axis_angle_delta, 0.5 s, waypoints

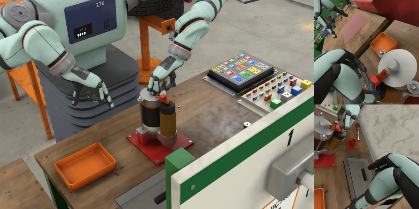R 454 -213 260, 0 0 -100, 76 65 0, 60, tips 13 -11 103, 13 88 104, 5 37 63. L 468 -3 204, 0 1 -100, -1 100 1, 15, tips 14 -20 91, 14 -59 92, 6 -37 62. Base. Camera 1133 -520 795, -64 48 -60, 62 79 -3

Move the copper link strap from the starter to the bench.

right position: 0.0 0.0 0.0; rotation: -1.00 0.08 -0.04 0.1; gripper: 6.0; thumb: 0.0 0.0 0.0; index: 0.0 0.1 0.0; middle: 0.0 0.0 0.0
left position: 0.0 0.1 -2.0; rotation: 0.16 -0.98 0.12 0.1; gripper: 1.5; thumb: 0.0 0.0 0.1; index: 0.0 0.0 0.0; middle: 0.0 0.0 0.0
base: 0.0 0.0 0.0
